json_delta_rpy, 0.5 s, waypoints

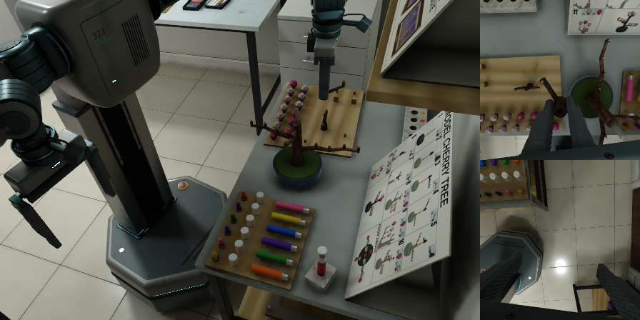R 382 -399 288, 0 0 -100, 0 -100 0, 128. L 594 230 231, 0 0 -100, 36 -93 0, 21. Camera 950 -577 868, -46 54 -71, 82 55 -11

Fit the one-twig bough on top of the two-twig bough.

{"right": {"position": {"x": 0.0, "y": -0.1, "z": -0.1}, "rotation": {"roll": 0.0, "pitch": -0.1, "yaw": 0.0}}, "left": {"position": {"x": -14.6, "y": -52.9, "z": 36.3}, "rotation": {"roll": 0.3, "pitch": 0.0, "yaw": 41.7}, "grip": 0.00}}
